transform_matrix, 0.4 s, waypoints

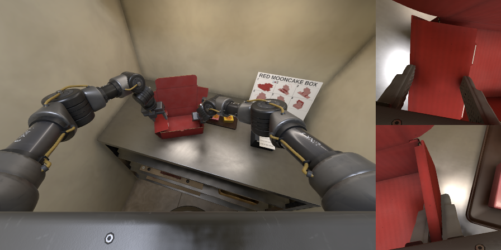R 688 -71 873, 50 8 -86, 16 -99 0, 9. L 634 160 941, 14 -19 -97, 4 -98 19, 62. Base. Head 0 54. Camera 118 1 1593, 58 0 -81, 0 -100 0
right matrix: 0.852 0.162 0.498 0.688 0.141 -0.987 0.079 -0.071 0.504 0.003 -0.863 0.873; gripper: 0.009
left matrix: 0.990 0.036 0.140 0.634 0.062 -0.981 -0.186 0.160 0.130 0.193 -0.973 0.941; gripper: 0.062
base: 0.000 0.000 0.000
head: -0.001 0.950

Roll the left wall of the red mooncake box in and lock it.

right matrix: 0.844 0.164 0.511 0.690 0.140 -0.986 0.086 -0.070 0.518 -0.001 -0.855 0.865; gripper: 0.008
left matrix: 0.987 0.056 0.149 0.639 0.075 -0.989 -0.127 0.143 0.140 0.137 -0.981 0.928
base: 0.000 0.000 0.001
head: 0.002 0.949
